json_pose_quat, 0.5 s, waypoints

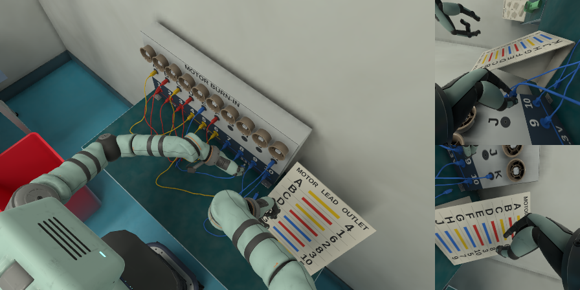R 464 -218 302, -2 -57 -82, 100 -3 0, 12, tips 13 22 104, 13 57 105, 6 36 62. L 570 -39 188, 57 -25 -78, 1 95 -31, 2, tips 14 -29 104, 13 -50 105, 6 -37 53. Base. Camera 226 -191 1075, 36 27 -89, 66 -75 4
{"right": {"position": [0.464, -0.218, 0.302], "rotation": [0.210, 0.686, 0.663, -0.214], "gripper": 0.012, "thumb": [0.013, 0.022, 0.104], "index": [0.013, 0.057, 0.105], "middle": [0.006, 0.036, 0.062]}, "left": {"position": [0.570, -0.039, 0.188], "rotation": [0.296, -0.043, 0.943, -0.148], "gripper": 0.002, "thumb": [0.014, -0.029, 0.104], "index": [0.013, -0.050, 0.105], "middle": [0.006, -0.037, 0.053]}, "base": [0.000, 0.000, 0.000]}

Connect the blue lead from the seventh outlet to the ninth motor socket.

{"right": {"rotation": [0.210, 0.686, 0.662, -0.214], "thumb": [0.012, 0.022, 0.104], "middle": [0.006, 0.037, 0.062]}, "left": {"position": [0.599, -0.039, 0.187], "gripper": 0.000, "thumb": [0.014, -0.039, 0.101], "index": [0.015, -0.040, 0.102]}}
